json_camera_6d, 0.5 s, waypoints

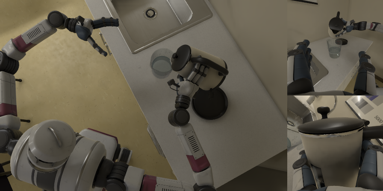R 205 -128 955, 28 -93 25, 50 -8 -86, 123, tips 0 -75 144, 23 63 148, 0 65 147, -23 69 148. L -148 -253 982, 95 32 2, -31 94 -12, 126, tips 0 76 145, 23 -74 146, 0 -74 147, -23 -74 147. Camera 1135, 0 -21 -98
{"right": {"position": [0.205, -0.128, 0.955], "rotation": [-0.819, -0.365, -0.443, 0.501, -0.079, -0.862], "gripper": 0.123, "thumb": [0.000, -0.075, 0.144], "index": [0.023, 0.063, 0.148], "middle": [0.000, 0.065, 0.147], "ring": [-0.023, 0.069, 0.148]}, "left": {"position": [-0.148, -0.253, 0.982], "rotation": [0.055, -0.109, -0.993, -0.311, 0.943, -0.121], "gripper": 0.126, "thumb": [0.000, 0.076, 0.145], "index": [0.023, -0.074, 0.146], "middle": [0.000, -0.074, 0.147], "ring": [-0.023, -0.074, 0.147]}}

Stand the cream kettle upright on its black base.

{"right": {"position": [0.222, -0.122, 0.957], "rotation": [-0.691, -0.378, -0.616, 0.666, -0.003, -0.746], "gripper": 0.107, "thumb": [0.000, -0.039, 0.150], "index": [0.023, 0.046, 0.149], "middle": [0.000, 0.047, 0.149], "ring": [-0.023, 0.055, 0.151]}, "left": {"position": [-0.149, -0.253, 0.982], "rotation": [0.054, -0.108, -0.993, -0.311, 0.943, -0.120], "gripper": 0.126, "thumb": [0.000, 0.076, 0.145], "index": [0.023, -0.074, 0.146], "middle": [0.000, -0.074, 0.147], "ring": [-0.023, -0.074, 0.147]}}
